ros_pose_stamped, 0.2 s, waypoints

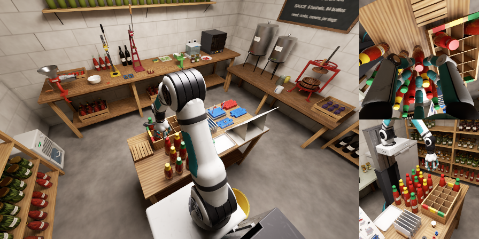R 576 -16 274, 4 0 -100, 30 -95 1, 38, tips 0 -28 146, 26 -8 146, 16 22 146, -16 22 146, -26 -8 147. Base. Camera 14 149 1010, 61 -33 -72, -47 -88 0
pose: {position: {x: 0.5764, y: -0.0157, z: 0.2738}, orientation: {x: 0.988, y: 0.150, z: 0.019, w: 0.002}}
gripper: {position: 0.0384}
thumb: {thumb_x: 0.0000, thumb_y: -0.0276, thumb_z: 0.1463}
index: {index_x: 0.0259, index_y: -0.0084, index_z: 0.1462}
middle: {middle_x: 0.0157, middle_y: 0.0219, middle_z: 0.1460}
ring: {ring_x: -0.0161, ring_y: 0.0219, ring_z: 0.1465}
little: {little_x: -0.0264, little_y: -0.0084, little_z: 0.1465}
base: {forward: 0.0000, left: 0.0000, turn_left: 0.000}

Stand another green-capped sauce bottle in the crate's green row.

pose: {position: {x: 0.4810, y: -0.0300, z: 0.2707}, orientation: {x: 0.989, y: 0.150, z: 0.001, w: 0.000}}
gripper: {position: 0.0385}
thumb: {thumb_x: 0.0000, thumb_y: -0.0274, thumb_z: 0.1460}
index: {index_x: 0.0259, index_y: -0.0089, index_z: 0.1460}
middle: {middle_x: 0.0159, middle_y: 0.0219, middle_z: 0.1460}
ring: {ring_x: -0.0153, ring_y: 0.0209, ring_z: 0.1465}
little: {little_x: -0.0266, little_y: -0.0084, little_z: 0.1465}
